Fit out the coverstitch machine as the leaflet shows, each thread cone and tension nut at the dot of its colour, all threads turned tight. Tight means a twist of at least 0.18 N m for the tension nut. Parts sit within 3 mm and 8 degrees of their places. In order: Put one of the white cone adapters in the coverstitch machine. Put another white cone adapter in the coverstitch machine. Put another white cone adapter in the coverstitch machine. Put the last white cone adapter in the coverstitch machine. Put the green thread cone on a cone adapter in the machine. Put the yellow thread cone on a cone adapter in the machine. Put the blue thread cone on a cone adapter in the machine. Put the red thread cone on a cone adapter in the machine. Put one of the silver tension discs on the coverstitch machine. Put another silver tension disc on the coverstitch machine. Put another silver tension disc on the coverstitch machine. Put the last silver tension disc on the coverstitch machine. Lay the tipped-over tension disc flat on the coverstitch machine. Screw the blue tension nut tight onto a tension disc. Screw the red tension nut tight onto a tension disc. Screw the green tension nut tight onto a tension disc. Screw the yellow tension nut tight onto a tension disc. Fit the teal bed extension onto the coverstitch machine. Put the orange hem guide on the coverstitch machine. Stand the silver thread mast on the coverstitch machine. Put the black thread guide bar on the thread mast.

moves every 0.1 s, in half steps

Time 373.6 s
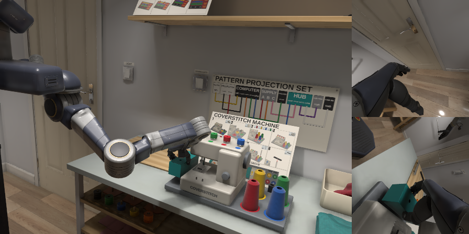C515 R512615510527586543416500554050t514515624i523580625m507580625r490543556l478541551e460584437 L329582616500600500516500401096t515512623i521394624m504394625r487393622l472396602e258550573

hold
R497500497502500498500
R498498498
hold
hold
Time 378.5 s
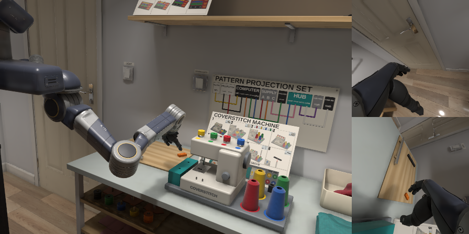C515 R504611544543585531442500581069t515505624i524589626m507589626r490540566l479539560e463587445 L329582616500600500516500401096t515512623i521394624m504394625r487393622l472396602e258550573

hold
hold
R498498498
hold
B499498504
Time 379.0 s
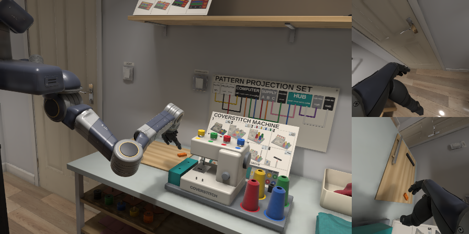C515 R504610545544585530443500582069t515505624i524589626m507589626r490540566l479539560e464587446 L329582616500600500516500401096t515512623i521394624m504394625r487393622l472396602e258550573

B498493516
B496486533
B494480548
B492476558
B492473563
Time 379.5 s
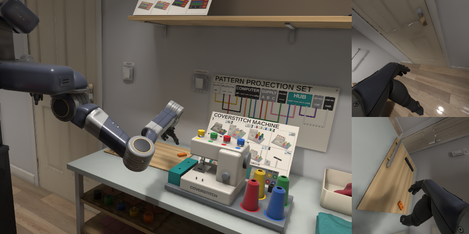C515 R499610562539585536432500573069t515505624i524589626m507589626r490540566l479539560e474587457 L316582607500600500529500404096t515512623i521394624m504394625r487393622l472396602e252550554

B492473564
B493475559
B494480548
B496486534
B498493518
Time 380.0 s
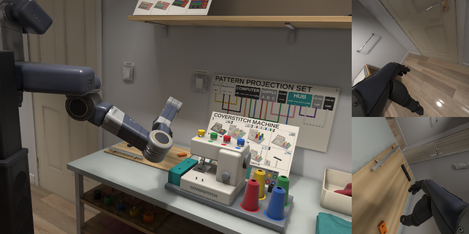C515 R491611583531585543419500558069t515505624i524589626m507589626r490540566l479539560e487587476 L302582590500600500548500412096t515512623i521394624m504394625r487393622l472396602e250550526

hold
hold
hold
R499498496502500500500
hold
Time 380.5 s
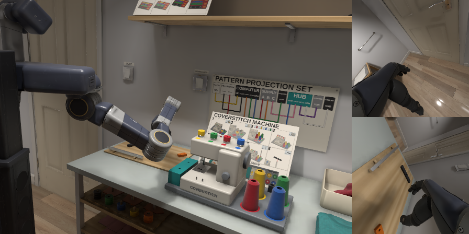C515 R489610584531585544418500557069t515505624i524589626m507589626r490540566l479539560e487587477 L301582590500600500549500413096t515512623i521394624m504394625r487393622l472396602e250550525

R500498498
hold
hold
hold
hold
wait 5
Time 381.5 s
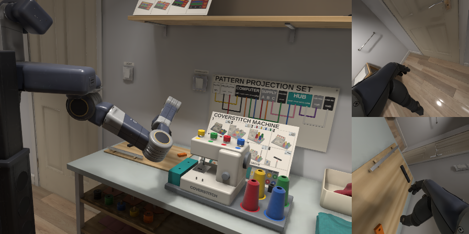C515 R490610584531585544418500557069t515505624i524589626m507589626r490540566l479539560e487587477 L301582590500600500549500413096t515512623i521394624m504394625r487393622l472396602e250550525

R515502499497504505500
R530506503494508511500t500504500i500496500m500496500
R538512504491512514500t500512500i500489500m500488500
R542518505490516518500i500489500m500488500
R542520503487518520500t500511500i500488500m500487500
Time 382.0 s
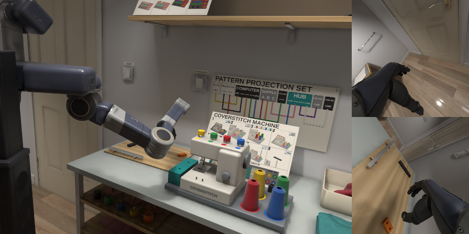C515 R499614585523591534425494566048t515515624i524578626m507578626r490540566l479539560e488586481 L301582590500600500549500413096t515512623i521394624m504394625r487393622l472396602e250550525

R540518505487518522500t500509500i500495500m500494500
R538518504487520522500t500502500i500494500m500494500e508484528
R538520504487520522500t500502500e508482528
R538520504487518522500t500501499m500497499
R540520505487518520500t501514497i499493498m499493497r500501498l500500498
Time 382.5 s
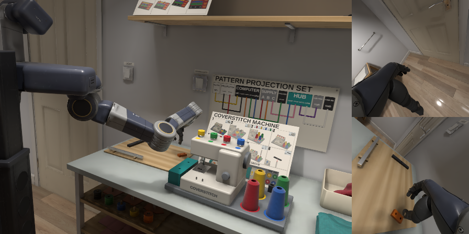C515 R509620586507598519440489579034t515521624i524571626m507570625r490540566l479539560e490582489 L301582590500600500549500413096t515512623i521394624m504394625r487393622l472396602e250550525

R542520503487518520500t500503499i499498499m500498499r500501500l501500500
R540522503488516518500t501511498i499494499m500495499r500500498l500500498
R530522503491512512500t499495502i500503501m500504502r500500501l500500501
R518522500494510509500
R508514500m500504501
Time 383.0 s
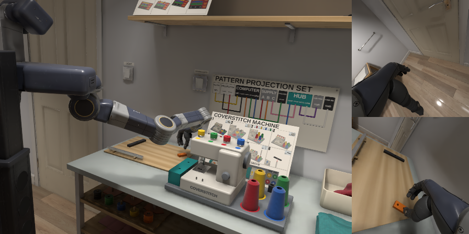C515 R518627587495599509452489587030t515525624i523569625m506570625r490540566l478539559e489580500 L301582590500600500549500413096t515512623i521394624m504394625r487393622l472396602e250550525

R500504498
Rt500499500
R498498498500500500500
hold
hold
hold
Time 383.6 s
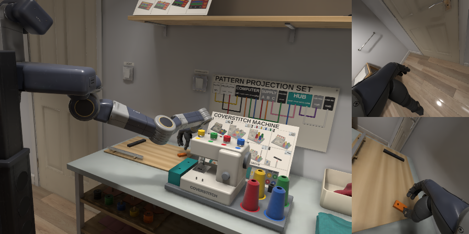C515 R518627587495599509452489587032t515523625i523570625m506570625r490541566l478539560e489580501 L301582590500600500549500413096t515512623i521394624m504394625r487393622l472396602e250550525

hold
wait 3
R497512497
R495528495500502500500
R497536495
R498534498
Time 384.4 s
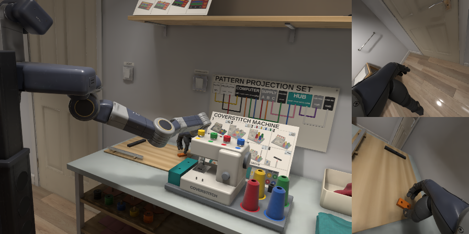C515 R517634586495599509453489588032t515523625i523570625m506570625r490541566l478539560e488582500 L301582590500600500549500413096t515512623i521394624m504394625r487393622l472396602e250550525

R498532500
R498526498
R498512498
hold
Rt500505500i500496500m500496500
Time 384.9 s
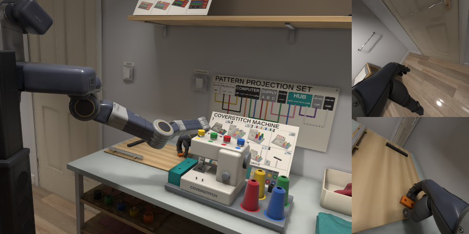C515 R517638586495599509453489588032t515523625i523570625m506570625r490541566l478539560e487585502 L301582590500600500549500413096t515512623i521394624m504394625r487393622l472396602e250550525

Rt500512500i500488500m500488500
Rt501505499i500498500m500498500
Rt501511497i499495499m500495498r500500498l501500498
Rt502516495i499494498m499494497r500500497
Rt501516495i499492497m499492497l501501497
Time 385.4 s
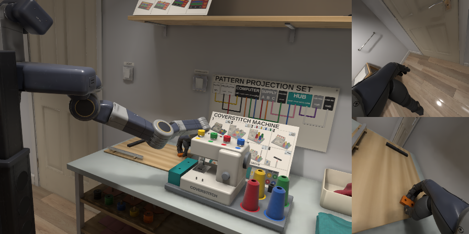C515 R517639586495599509453489588018t515532624i523564625m506564625r490541564l479539558e487585502 L301582590500600500549500413096t515512623i521394624m504394625r487393622l472396602e250550525

R498498498i499492497r500500497l501500497
Ri499491497m500492497r500500497
Ri499492498l500500498
Rr500500497l500500498
hold
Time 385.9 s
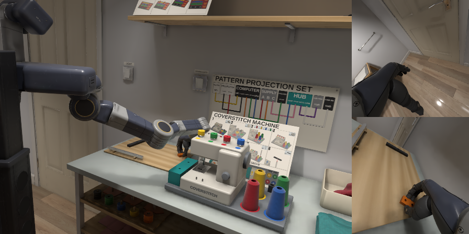C515 R517639586495599509453489588018t515531624i523564625m506564625r491540560l479539554e487585502 L301582590500600500549500413096t515512623i521394624m504394625r487393622l472396602e250550525

R498494500r500501497l500501498
R494476499500502500500e506488491
R488456497500504500500e511484478
R474436496500508500500r499501498l500501498
R457422499500512500500
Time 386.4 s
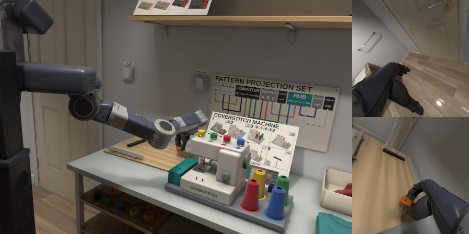C515 R514630586495599509456489589018t515531624i523564625m506564625r490541557l479541552e489583496 L301582590500600500549500413096t515512623i521394624m504394625r487393622l472396602e250550525

R447418499500514500500
R443418500500516500500e509482459
R441418499500518500500e510476465
R443416500500520500500e510470474
R443416500500520500500e510464482
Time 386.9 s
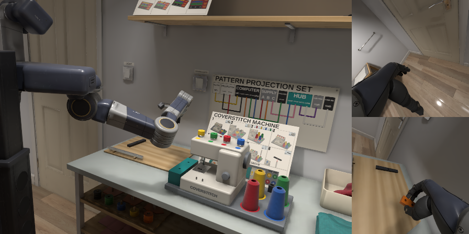C515 R498605587498599510473490596018t515531624i523564625m506564625r490542556l478541551e491577485 L301582590500600500549500413096t515512623i521394624m504394625r487393622l472396602e250550525

R443418500502518502500e511460488
R441418499502518502500
R443418500500518502500
R445422500500514500500
R447428499500510500500e506450510
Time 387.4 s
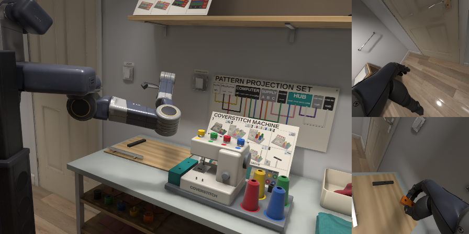C515 R482583587499599511488489599018t515531624i523564625m506564625r490542556l478541551e494565484 L301582590500600500549500413096t515512623i521394624m504394625r487393622l472396602e250550525

R457442499500508502500t500515496r500501500l500501500e504456509
R472462498e502470509
R486482499e502488509
hold
hold
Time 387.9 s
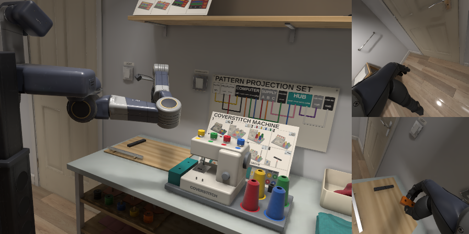C515 R477576587499599510491489599018t514531624i523563625m506564625r490543556l478542551e495558486 L301582590500600500549500413096t515512623i521394624m504394625r487393622l472396602e250551525

hold
hold
hold
R498498498 B497499497
B488496488
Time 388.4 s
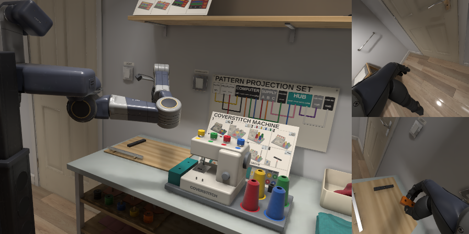C515 R478576586499599510491490599018t514531624i523563625m506564625r490543556l478542551e495558485 L302583590500600500548500412096t515512623i521394624m504394625r487393622l472396602e250551525

B475492477
B462488466
B452485456
B446484450
B443484447
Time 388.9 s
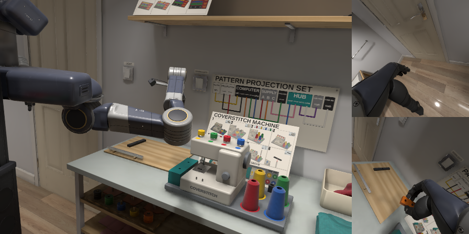C515 R502576541500599511507489599018t514531624i523563625m506564625r490543556l478542551e502558444 L329582572500600500534500406096t515512623i521394624m504394625r487393622l472396602e265550518

B443484448
B447484451
B454486456
B463489464
B474492476
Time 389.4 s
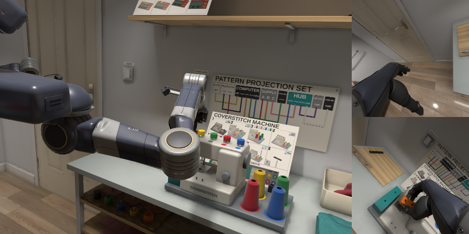C515 R519576491502599511524489597018t514531624i523563625m506564625r490543556l478542551e502558393 L353582551500600500518500402096t515512623i521394624m504394625r487393622l472396602e282551508

B487496488
hold
hold
hold
hold
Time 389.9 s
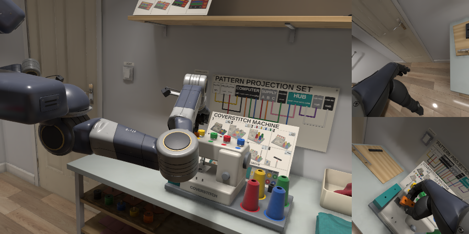C515 R519576489502599510525490596018t514531624i523563625m506564625r490543556l478542551e502558387 L354583551500600499517500401096t515512623i521394624m504394625r487393622l472396602e284551507

hold
hold
hold
hold
hold
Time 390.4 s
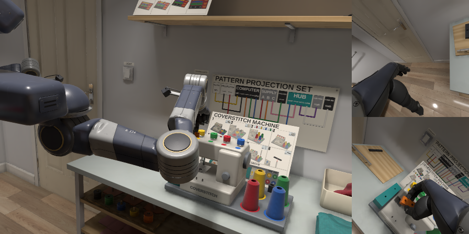C515 R519576488502599510525489596018t514531624i523563625m506564625r490543556l478542551e502558387 L355582550500600500517500401096t515512623i521394624m504394625r487393622l472396602e284551507

hold
hold
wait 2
Rt502516495
hold
R501506496500502500500
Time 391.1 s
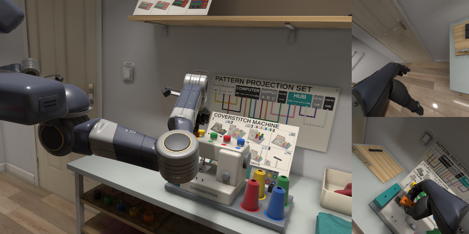C515 R519576488502599510525489596018t514531624i523563625m506564625r490543556l478542551e501558387 L355582550500600500517500401096t515512623i521394624m504394625r487393622l472396602e284551507

R505520489500504500500
R510540484500510500500
R513560480500516500500
R515574477500522500500e485534474
R517580477500524498500e483532474
